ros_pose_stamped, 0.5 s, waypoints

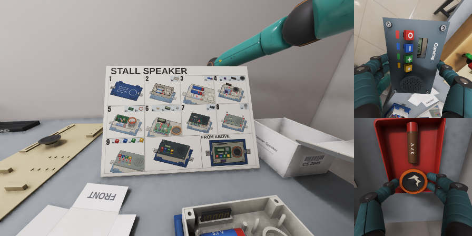R 459 -613 37, 1 0 -100, 76 -65 1, 56, tips 0 -37 146, 12 36 146, -12 36 147. L 335 269 134, 0 1 -100, 99 -17 0, 97, tips 0 58 145, 12 -56 147, -12 -56 147. Base. Head -46 22. Camera 173 -67 253, 64 -67 -37, -72 -69 0
right_pose: {position: {x: 0.4594, y: -0.6132, z: 0.0369}, orientation: {x: 0.907, y: 0.421, z: 0.003, w: 0.002}}
right_gripper: {position: 0.0556}
right_thumb: {thumb_x: 0.0000, thumb_y: -0.0368, thumb_z: 0.1457}
right_index: {index_x: 0.0115, index_y: 0.0360, index_z: 0.1464}
right_middle: {middle_x: -0.0115, middle_y: 0.0357, middle_z: 0.1466}
left_pose: {position: {x: 0.3353, y: 0.2685, z: 0.1342}, orientation: {x: -0.764, y: -0.645, z: -0.002, w: 0.003}}
left_gripper: {position: 0.0971}
left_thumb: {thumb_x: 0.0000, thumb_y: 0.0584, thumb_z: 0.1453}
left_index: {index_x: 0.0115, index_y: -0.0557, index_z: 0.1466}
left_middle: {middle_x: -0.0115, middle_y: -0.0558, middle_z: 0.1466}
base: {forward: 0.0000, left: 0.0000, turn_left: 0.000}
head: {pan: -0.804, tilt: 0.383}

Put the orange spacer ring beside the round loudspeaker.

right_pose: {position: {x: 0.4594, y: -0.6132, z: 0.0409}, orientation: {x: 0.907, y: 0.421, z: 0.003, w: -0.001}}
right_gripper: {position: 0.0491}
right_thumb: {thumb_x: 0.0000, thumb_y: -0.0318, thumb_z: 0.1456}
right_index: {index_x: 0.0115, index_y: 0.0310, index_z: 0.1464}
right_middle: {middle_x: -0.0115, middle_y: 0.0307, middle_z: 0.1466}
left_pose: {position: {x: 0.3356, y: 0.2690, z: 0.1346}, orientation: {x: -0.764, y: -0.645, z: 0.001, w: 0.005}}
left_gripper: {position: 0.0821}
left_thumb: {thumb_x: 0.0000, thumb_y: 0.0115, thumb_z: 0.1393}
left_index: {index_x: 0.0115, index_y: -0.0195, index_z: 0.1437}
left_middle: {middle_x: -0.0115, middle_y: -0.0227, middle_z: 0.1439}
head: {pan: -0.797, tilt: 0.383}
